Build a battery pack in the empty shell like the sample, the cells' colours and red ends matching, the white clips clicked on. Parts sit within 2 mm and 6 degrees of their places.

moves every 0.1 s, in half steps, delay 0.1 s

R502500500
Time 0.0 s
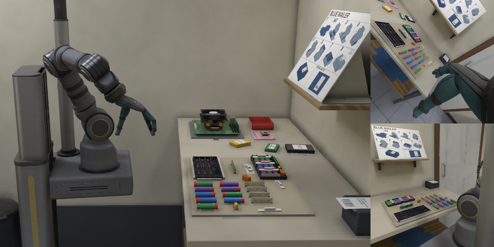C516 R463604579500600500599500516081t513490603i518589604m503590605e396563638

B503495495
B510484483
B517471469
B521463461
B520464463
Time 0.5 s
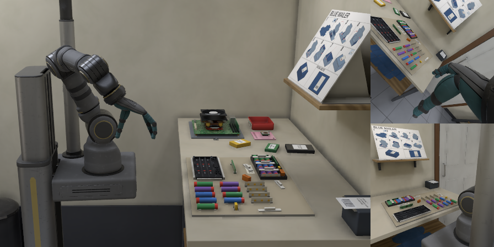C516 R465604566500600500600500508081t513490603i518589604m503590605e403563629

B515474473
hold
hold
hold
hold
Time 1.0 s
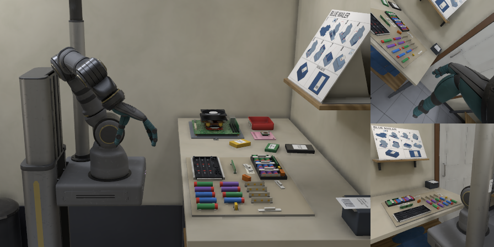C516 R465604557500600500600500503081t513490603i518589604m503590605e406563624

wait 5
Ri501500500m501500500
Ri502500500
Rm502500500
hold
hold
hold
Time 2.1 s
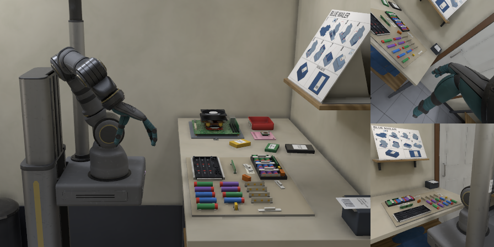C516 R465604557500600500600500503081t513490603i520589604m505590605e406563624

hold
R514500510t500503501i500494501m500497500
R523500517t500508501i500488501m500491500
R521500518t500511501i500486501m500488500
Rt500512500i500488500m500488500
Rt500511500i500489500m500488500
Rt500511500i500489500m500488500
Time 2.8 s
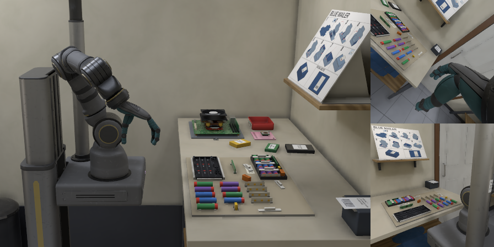C516 R468604560500600500600500503064t513500605i520575606m505578605e407562625

Rt500513500i500489500m500488500
Rt500512500i500489500m500488500
Rt500511500i500494500m500489500
R504500499t500505500i500495500m500495500
Rt500503500m500496500
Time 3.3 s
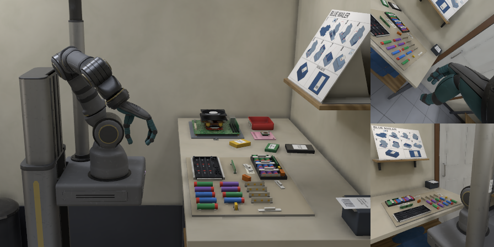C516 R468604560500600500600500503031t513517605i520559606m505561605e407562625

R504498500t500500499m500499500
Rt501510497i500494498m500494498
Rt500502500i501500500m500499500
Rt500507499i500497499m500496499
Rt499497502i500503501m500502501
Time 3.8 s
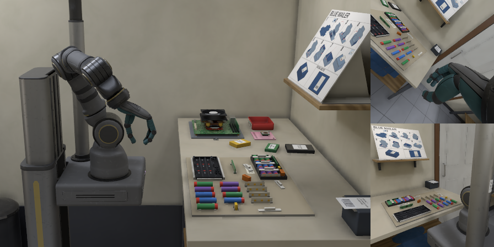C516 R468604560500600500600500503018t513524603i520554605m505555604e407562625

Rt500498501
R507496502501502504500t500497501
R515490505501506508500
R527480509501512515500e524488506
R540472515501518519500e531486508
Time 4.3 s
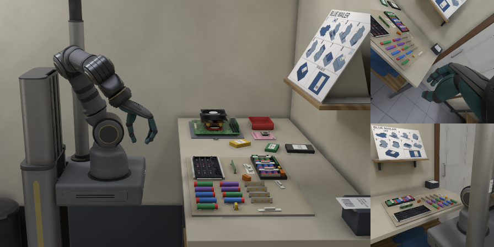C516 R469603560497600501600503501022t513522605i520557606m505557605e408562626

R553466521500524523500e542484510
R567462531500532528500e554480514
R580462538497538531500e566478518
R595464548495544532500e575480519
R611470557490550529500
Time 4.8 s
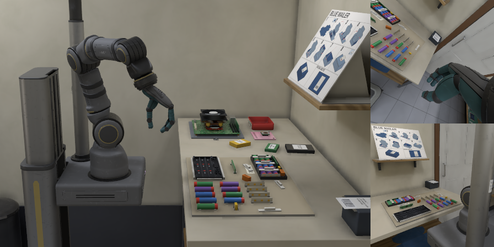C516 R482595566478597503595522479023t513522605i520557606m505557605e418558628

R623478567486554526500
R634490578482558521500
R642506588478558515500
R645520597475560507500
R646536606475558501500e602516528
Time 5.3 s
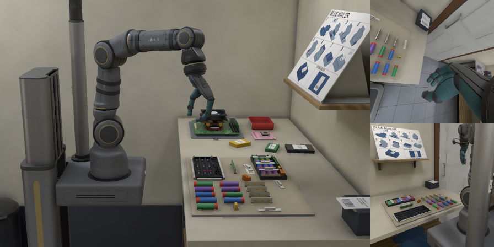C516 R509592583462592504572532439023t513522605i520557606m505557605e439555634

R642552612474558495500e600524527
R634566612475554486500e595530525
R624576614478550481500e588536525
R610580613480546475500e581540523
R596582609486544473500e574542521
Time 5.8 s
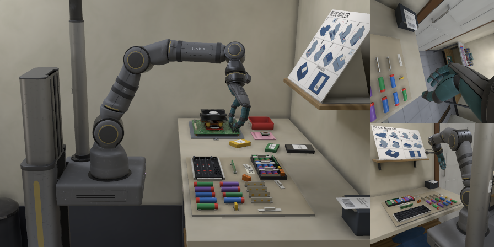C516 R539605607469595501542514410023t513522605i520557606m505557605e461561640

R581582602489540470500e565542521
R566578593491538471500e558542517
R554570582494534472500e548540514
R544562571497530475500e541536513
R532552558501524478500e531530510
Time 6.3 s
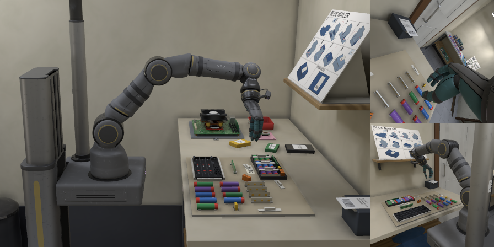C516 R556623629489599499515501401023t513522605i520557606m505557605e476570644

R523540545502518482500e524522506
R516526530501514487500e516516503
R508516516
hold
hold
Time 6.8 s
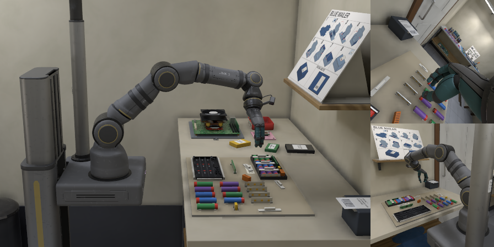C516 R561630637500600500503500400023t513522605i520557606m505557605e481575645

R500498500
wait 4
R497500499
R497500497
hold
hold
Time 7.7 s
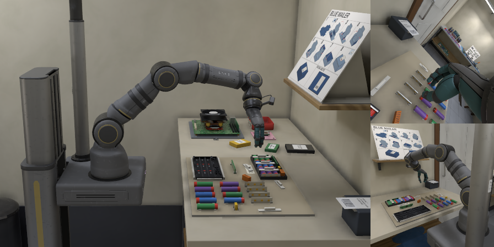C516 R561630637500600500503500400023t513522605i520557606m505557605e481575646

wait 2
R500504500
R500514500e501518502
R500532500e500536500
R501548497e500550500
R501560497e502554499
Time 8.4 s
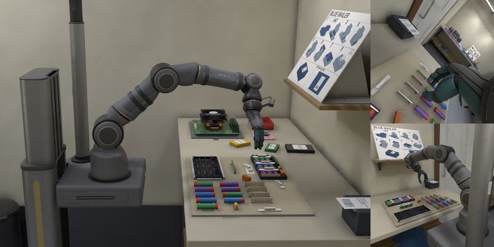C516 R561634637500600500503500400023t513522605i520557606m505557605e481580645

R499560498e502554499
R500558500e500554500
R500554500e500552500
R499552498e501550502
R499550498e500550500
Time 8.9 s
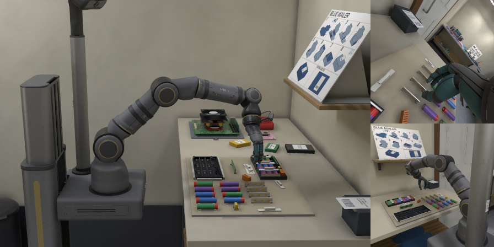C516 R561646637500600500503500400023t513522605i520557606m505557605e481590645

R499548498e500552500
R500550500e500554500
R502548499e500554500
R500538500e500552500
R499522498
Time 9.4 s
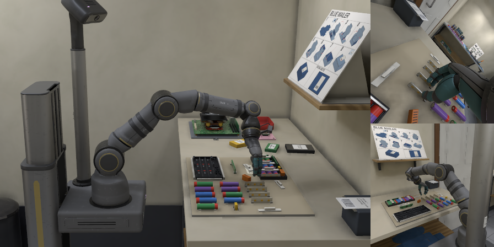C516 R561658637500600500503500400023t513522605i520557606m505557605e481604646

R499508498
hold
hold
hold
hold
R500514500t500505500i500495500m500496500
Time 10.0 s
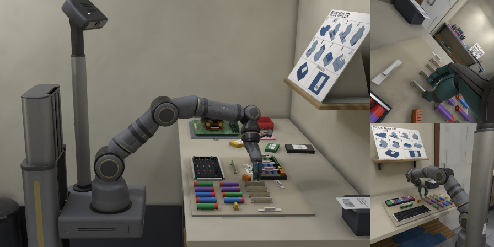C516 R561660637500600500503500400023t513522605i520557606m505557605e481605645

R498528501t500506500i500494500m500495500
R498534501t500506500i500494500m500495500
R498528501t500505500i500494500m500495500
R499518498t500505500i500494500m500495500
Rt500505500i500494500m500495500
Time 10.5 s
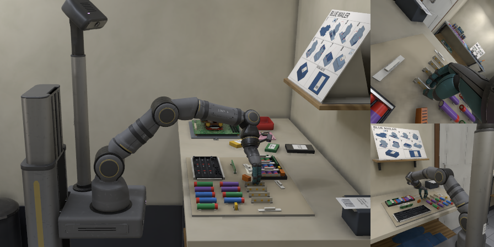C516 R560665637500600500503500400011t513528605i520550606m505551605e481606646

R499502498t500505500i500493500m500494500
Rt500505500m500494500
Rt500502499i500497499m500498499
Rt501516493i497491496m499494496
Rt504530483i495485492m499488491
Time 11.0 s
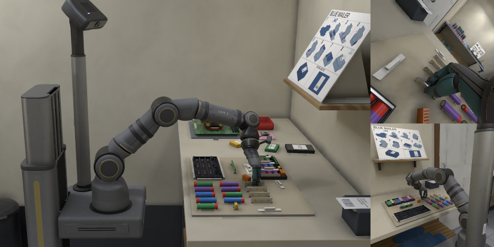C516 R560666637500600500503500400000t513532605i521544606m506545606e481606646

Rt506538475i494480489m498483489
Rt506536477
R500498500
R500492500t505535477i493480489
R500484500
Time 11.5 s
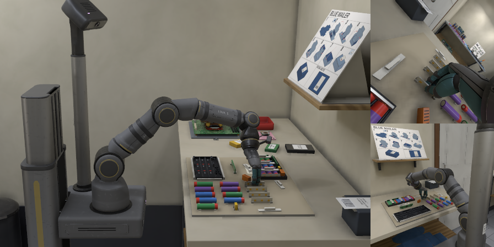C516 R560666637500600500503500400000t513535604i521544606m505544604e481606646

R500470500
R498460501
R485456512498500501500
R467458525497500503500
R439466548495500504500
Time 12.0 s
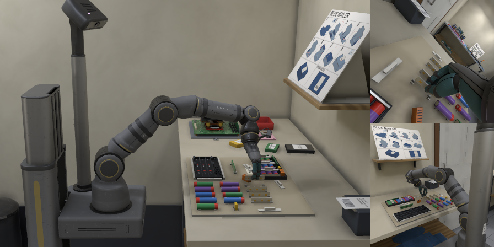C516 R560660638500600500503500400000t513535604i521544605m506544604e480605646

R415476564493500505500
R400486576493500505500
R397494579493500505500
R397500579494500507500
R399504578494500507500
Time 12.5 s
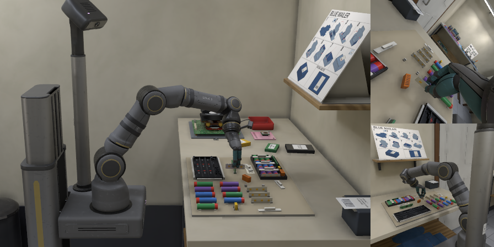C516 R542655652497600495504495400000t513535604i521544605m506544604e469596649

R404510574494500507500
R414518566494500507500
R434528552494500507500
R455536534
R475528518
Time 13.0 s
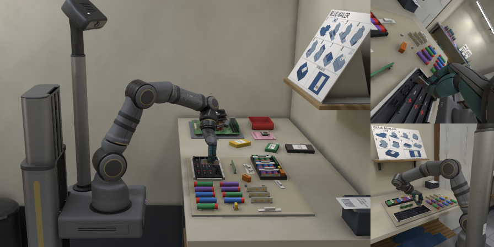C516 R522658667494599490504490401000t513535604i521544605m506544604e461592653

hold
hold
R502500499i493479488m498484490
hold
hold
